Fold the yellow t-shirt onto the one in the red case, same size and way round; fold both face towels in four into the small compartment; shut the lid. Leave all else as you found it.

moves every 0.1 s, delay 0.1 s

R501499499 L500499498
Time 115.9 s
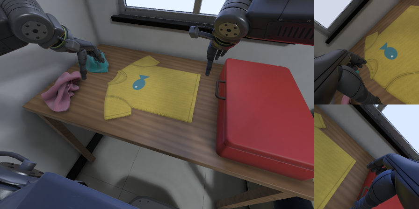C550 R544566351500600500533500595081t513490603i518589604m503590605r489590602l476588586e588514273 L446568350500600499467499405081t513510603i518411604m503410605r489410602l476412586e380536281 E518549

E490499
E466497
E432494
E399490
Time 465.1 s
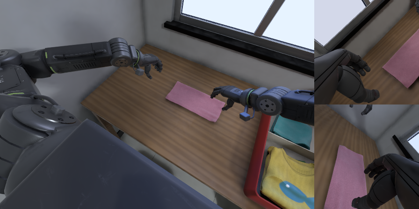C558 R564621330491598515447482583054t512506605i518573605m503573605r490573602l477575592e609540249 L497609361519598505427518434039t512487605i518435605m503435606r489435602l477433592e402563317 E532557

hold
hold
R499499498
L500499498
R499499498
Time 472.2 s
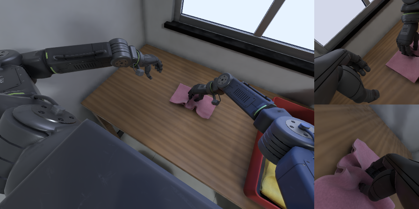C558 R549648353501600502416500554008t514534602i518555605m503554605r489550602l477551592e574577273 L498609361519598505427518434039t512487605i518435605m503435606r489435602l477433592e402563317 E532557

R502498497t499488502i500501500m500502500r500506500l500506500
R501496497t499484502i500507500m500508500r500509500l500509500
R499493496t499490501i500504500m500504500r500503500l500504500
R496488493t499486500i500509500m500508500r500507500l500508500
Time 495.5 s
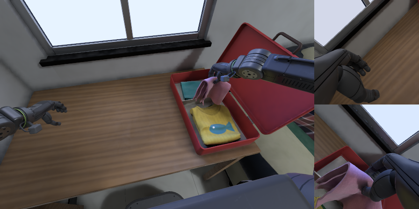C552 R561604363497599511471488595007t506532603i518550605m503552606r489549603l477546592e618547280 L408611323510598517494518402039t512487605i518435605m503435606r489435602l477433592e370565225 E488552

R494533504496502499500
R493529511495502499500
R493522520494502499500
R493516528494502498500
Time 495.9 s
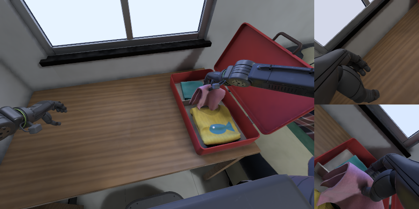C552 R559616364498600506473494596007t506531603i518550605m503552606r489549603l477546592e614548287 L408611323510598517494518402039t512487605i518435605m503435606r489435602l477433592e370565225 E488552

R493513532494502498500
R492512533495502498500t509522491e469497534
R493512533495502498500
R493513533496501498500
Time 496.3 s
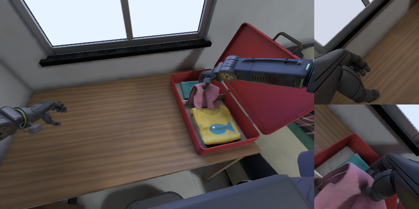C552 R557622374500600498475502597007t506531603i518550605m503552606r489549603l477546592e605548298 L408611323510598517494518402039t512487605i518435605m503435606r489435602l477433592e370565224 E488552

R493514533496501499500
R493515532497501499500i499488496
R493516532497501499500
R494516531497501499500
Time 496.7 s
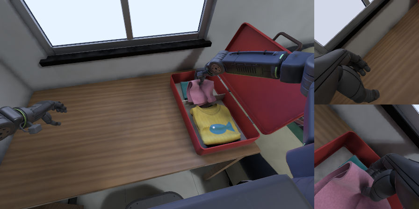C552 R554627386501600492477508597007t506531603i518549605m503552606r489549603l477546592e594550308 L408611323510598517494518402039t512487605i518435605m503435606r489435602l477433592e370564224 E488552

R494517531498501499500i499488495
R494517530499500499500l500499500
R495514525
R496511519500500499500
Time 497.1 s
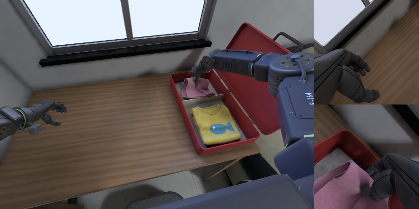C552 R552633397502599488477512597007t506530603i518549605m503551605r489549602l477546592e582557315 L408611323510598517494518402039t512487605i518435605m503435606r489435602l477433592e370564224 E488552

R498506511
hold
hold
hold
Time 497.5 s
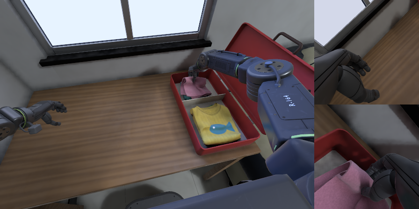C552 R551636402503599487477513597007t506530603i518549605m503551605r489549602l477545592e573563317 L408611323510598517494518402039t512487605i518435605m503435606r489435602l477433592e370564224 E488552

hold
R501498499501500500500
Rm501492497
R501498499502500501500t508517494i499491497m501493498r500498499l500502500
R501497499503500501500t507506499i499498499m500498499r500501499l500505500
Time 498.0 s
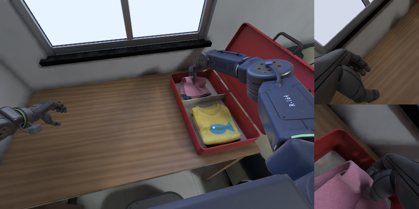C552 R551636402503599488477512597007t506530603i518549605m503551605r489549602l477545592e574563317 L408611323510598517494518402039t512487605i518435605m503435606r489435602l477433592e370564224 E488552

R501497499503500501500t507496501i500504500m500501499r500505500l500507500
R500495499503500501500t507497501i500503500m500500499r500503500
R500492500504500501500t506494500i500504500m500503499r501506500l500506500
R500487500504500501500t504497500m500502500r500502500e506489499
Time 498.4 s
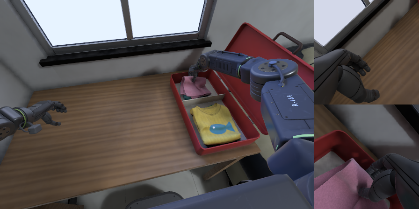C552 R551635403502600492477509597014t511526605i518553605m503552605r489552602l477552592e576562317 L408611323510598517494518402039t512487605i518435605m503435606r489435602l477433592e370564224 E488552

R500483500504500501500t503496500i500503500m500503500r500503500l500505500
R500480499504500501500t502497500m500502501r500502500l500504500
R500477496505500501500t499499500m500502500
R501474492505500502500t498499500i500501500m500502500r500502500l500503500
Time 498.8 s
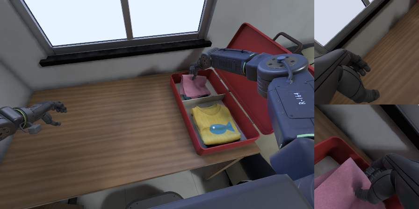C552 R551631403501600497477504597022t515521605i518556606m503555605r489556602l477557592e579558316 L408611323510598517494518402039t512487605i518435605m503435606r489435602l477433592e370564224 E488552

R501473486505499502500t498500500i500501500
R502473481504498502500t499499500i500502500m500502500r500502500l500502500
R502473476504498501500
R501473474504498501500t499498500i500502500m500502500r500502500l500502500
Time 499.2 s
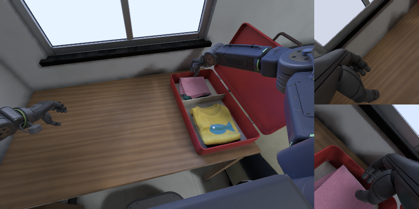C552 R551622400499600503476497597024t513521605i518558606m503558605r489558602l477560592e587551313 L408611323510598517494518402039t512487605i518435605m503435606r489435602l477433592e370564224 E488552

R501473473504498501500m500502500r500502500e527481480
R502475473504497502500t500498500i500502500m500502500l500502500
R502478477
R502484482502498501500t500499500r500501500
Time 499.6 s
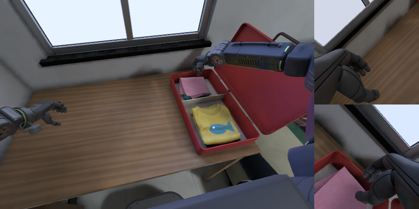C552 R552613392498600509474491596028t512519605i518560606m503560605r489560602l477562592e597544306 L408611323510598517494518402039t512487605i518435605m503435606r489435602l477433592e370564224 E488552

R501490489
hold
hold
hold
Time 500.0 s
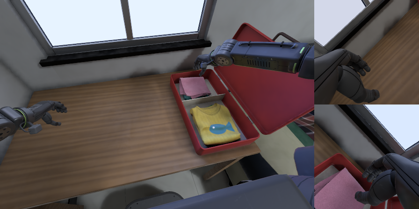C552 R552608387497599511472489595030t513518605i518561606m503560605r489561602l477563592e601543302 L408611323510598517494518402039t512487605i518435605m503435606r489435602l477433592e370565224 E488552

R499504497501503500500t500499500i500501500m500501500r500501500l500501500
R498510494503507500500t500498500i500502500m500502500r500502500l500502500
R496518491505513500500t500497500i500502500m500503500r500502500l500503500
R495522490507517500500t500498500m500502500l500502500
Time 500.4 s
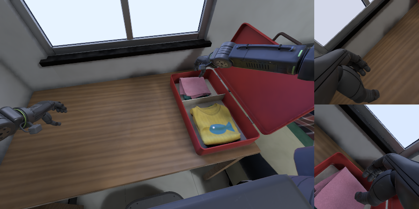C552 R551611386498599512477488596032t513517605i518562606m503562605r489562602l477564592e601544302 L408611323510598517494518402039t512487605i518435605m503435606r489435602l477433592e370565224 E488552

R494525489509519500500t500497500i500503500m500503500r500503500l500503500
R494526488509520500500i500502500m500502500r500502500l500502500
R494527488509520500500t500496500i500504500m500503500r500504500l500503500e488520510
R494527488509520500500t500498500i500502500m500501500r500502500l500501500
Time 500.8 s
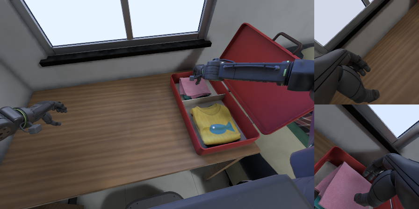C552 R550619383502598521499479598038t512514605i518565606m503565605r489565602l477567592e601550303 L408611323510598517494518402039t512487605i518435605m503435606r489435602l477433592e370565224 E488552

R493527489510520500500t500496500i500503500m500503500r500504500l500503500
R493527489509520501500t500498500m500502500r500502500
R494523490508517501500t500497500i500503500m500503500r500503500l500503500
R496517492506513500500
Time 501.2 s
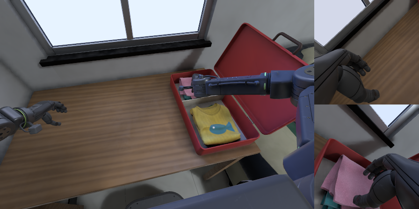C552 R547629380508595531522468592044t512511605i518568606m503568605r489569602l477570592e596558307 L408611323510598517494518402039t512487605i518435605m503435606r489435602l477433592e370565224 E488552

R498509495
R500504497
R500501498500501500500
hold
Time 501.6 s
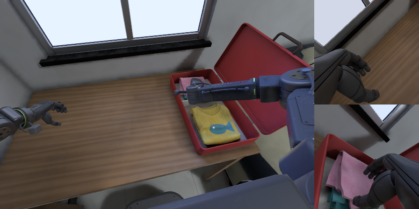C552 R547632378511593534530464589047t512509605i518569606m503569605r489570602l477571592e592562309 L408611323510598517494518402039t512487605i518435605m503435606r489435602l477433592e370565224 E488552

hold
R501500500t500499500i500501500m500502500r500501500l500501500
R501502501t500497500i500502500m500503500r500502500l500502500
R502504502500501500500t500496500i500504500m500504500r500503500l500503500
R502506503t500498500i500502500m500502500
R503507504500502500500t500496500i500504500m500504500r500504500l500503499
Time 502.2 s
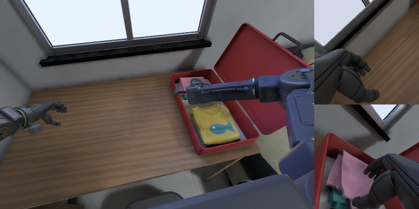C552 R547633379511594534530465588052t512507605i518571606m503572605r489572602l476574592e591563309 L408611323510598517494518402039t512487605i518435605m503435606r489435602l477433592e370565224 E488552

R503507504
R503507503499502500500t500494500i500505500m500505500r500505500l500504498
R503507503t500497500m500503500r500503500
R503508503t500495500i500505500m500505500r500505500l500506498
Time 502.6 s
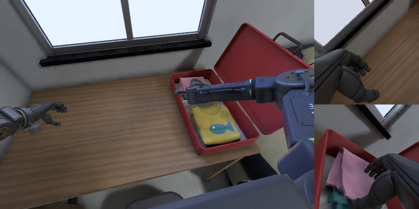C552 R548636380512594533532465588060t512503605i518576606m503576605r489576602l477575592e590564309 L408611323510598517494518402039t512487605i518435605m503435606r489435602l477433592e370565224 E488552

R503509504500501500500l500506498e494502503
R503509503t501497500i500503500r500503500
R503509503
R503508502
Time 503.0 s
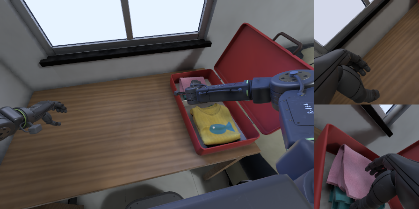C552 R549639382512594532533466588070t512498605i518581606m503580605r489581603l477580590e588565310 L408611323510598517494518402039t512487605i518435605m503435606r489435602l477433592e370565224 E488552

R504506502i499499500
R506503502t500504501m500499500
R507501502t500501500i500499500m500498500r500499500l500499501
R507499501t500502500m500499500r500495500l500497501
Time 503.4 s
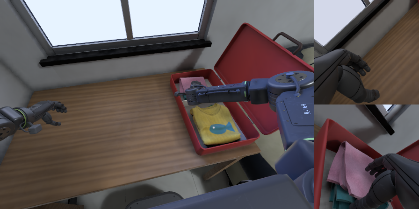C552 R550641383512594532533466588069t513498605i517580606m503581605r489581603l477581589e588566310 L408611323510598517494518402039t512487605i518435605m503435606r489435602l477433592e370564224 E488552

R506497501t500509501i500496501m500498500
R504496500t500502500i500497500m500496500r500497500
R503496499t500502499m500495500r500496500l500497501
R502496499m500495500
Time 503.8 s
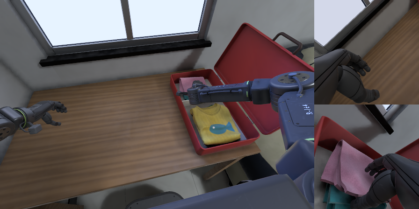C552 R552641384512594532533465588061t513504606i518577606m503578605r489577603l477578590e589566310 L408611323510598517494518402039t512487605i518435605m503435606r489435602l477433592e370565224 E488552

R501496498t500501499i500498499m500495500r500496500l500495501
R501496498t499504500i500497500m500496500r500497500
R500497498t499506500i500496500m500495500r500495500l500496500
R500497498i500495500
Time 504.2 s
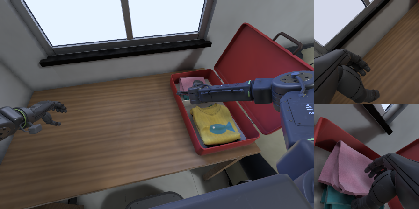C552 R552640383512594532533465588056t513505604i518575605m503572605r489572603l477573592e590565309 L408611323510598517494518402039t512487605i518435605m503435606r489435602l477433592e370565224 E488552

R500497498t500504500
Ri500496500
Rt500506500i500498500m500498500r500495500l500495500
Rt500501500i500498500m500499500r500500499l500499500
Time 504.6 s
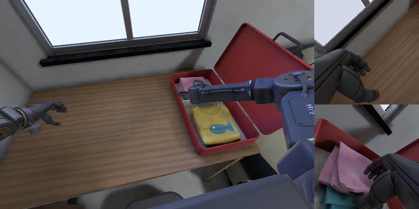C552 R552639383512594532533465588047t512510604i518570605m503568605r489569603l477570591e590565309 L408611323510598517494518402039t512487605i518435605m503435606r489435602l477433592e370565224 E488552

Rt500503500i500498500m500498500r500496500l500496500
R500499499t500499500i500498500m500499500r500501500l500501500
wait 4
R500499498t500502500i500499500m500499500r500495500l500496500
Rt501509499i500495499m500497499r500494500l500494500
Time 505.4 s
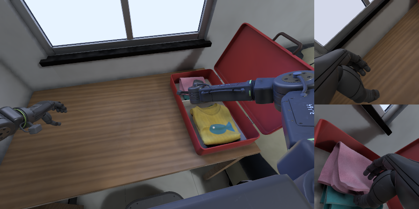C552 R552639383512594532533465588042t512512604i518567605m503566605r489567602l477568592e590565309 L408611323510598517494518402039t512487605i518435605m503435606r489435602l477433592e370565224 E488552

R500499497t500505500i500495500m500495500r500496500l500496500
R500499497i500498500m500498500r500496500l500496500
R499500496t500509499i500495500m500497500r500496500l500496500
Rt500503500i500496500m500496500r500495500l500495500
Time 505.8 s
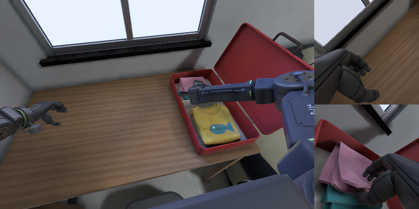C552 R552639382512594532533465588033t513517604i517563605m503563605r489561602l477562592e590565309 L408611323510598517494518402039t512487605i518435605m503435606r489435602l477433592e370565224 E488552

R499500497t500503500i500495500m500495500
R499499497t500502500i500496500m500495500r500496500l500496500
R499500496t500503500i500496500m500495500
Ri500496500m500495500r500495500l500495500
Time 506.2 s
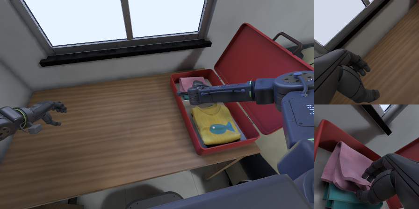C552 R551639381512594532533465588022t513522604i517557605m503557605r489556602l477557592e590565309 L408611323510598517494518402039t512487605i518435605m503435606r489435602l477433592e370565224 E488552

R500500496t500503500i500496500m500495500
R500500496t500503500i500495500m500495500r500495500l500495500
R499500496t500503500i500495500m500495500
R499501496t500503500i500495500m500495500r500495500l500495500
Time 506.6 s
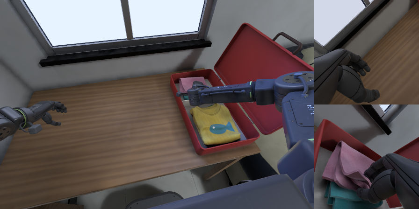C552 R551639380512594532533465588013t513526604i517552605m503551605r489550602l477552592e591565309 L408611323510598517494518402039t512487605i518435605m503435606r489435602l477433592e370565224 E488552

R499501496t500504500i500495500m500495500r500494500l500495500
Ri500495500m500494500r500494500l500495500
R500500497t500505500i500494500m500494500r500494500l500495500
Rt500506500i500493499m500493499r500494499l500495500
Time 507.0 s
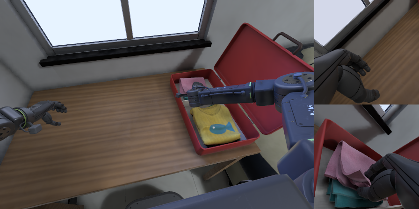C552 R551640379513594532533465588007t513527605i518547606m503546606r489544603l477546592e591566309 L408611323510598517494518402039t512487605i518435605m503435606r489435602l477433592e370565224 E488552

Rt500507500i500492499m500493499r500495499l500495500
Rt500505499m500495499l500496500
Rt501516495i499491497m501494497
Rt502526490i498487494m501491495
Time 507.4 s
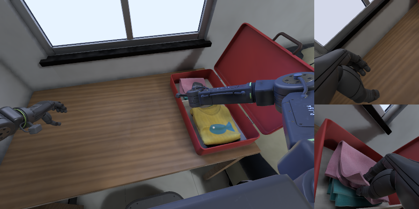C552 R551640379512594532533465588004t513526606i518543606m503543607r489539602l476541592e591566309 L408611323510598517494518402039t512487605i518435605m503435606r489435602l477433592e370565224 E488552

Rt503532487i498484493m501489495
hold
Rm503490495
hold
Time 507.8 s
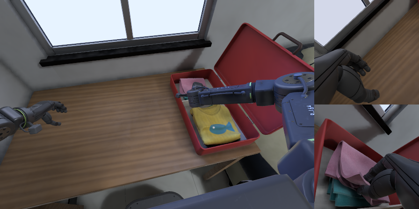C552 R551640379512594532533465588001t513528606i518542606m501542607r489539602l476540592e591566309 L408611323510598517494518402039t512487605i518435605m503435606r489435602l477433592e370565224 E488552

hold
R500496500499500501500
R499493501
R499487502498500501500e500491502
R498484502498500501500e499489503
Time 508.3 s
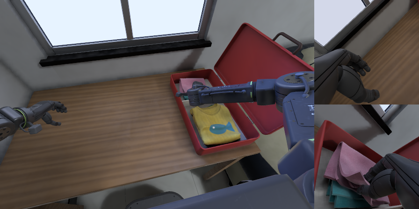C552 R550638379512594531534467588001t513528606i518542606m501542607r489539602l476540592e591565309 L408611323510598517494518402039t512487605i518435605m503435606r489435602l477433592e370565224 E488552

R497483504497500501500
R495483505497501501500
R493485508497502501500
R491487509497503502500
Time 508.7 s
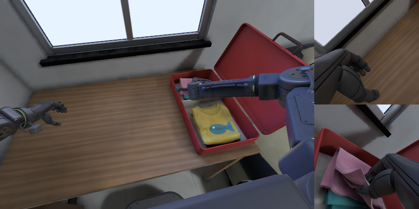C552 R549633381511595528535470589001t513528606i518542605m502542607r489538602l476540592e591561309 L408611323510598517494518402039t512487605i518435605m503435606r489435602l477433592e370565224 E488552

R489489510496504502500m503490495
R489490510496504502500
R490492508497503501500
R492494506498502501500m498489494
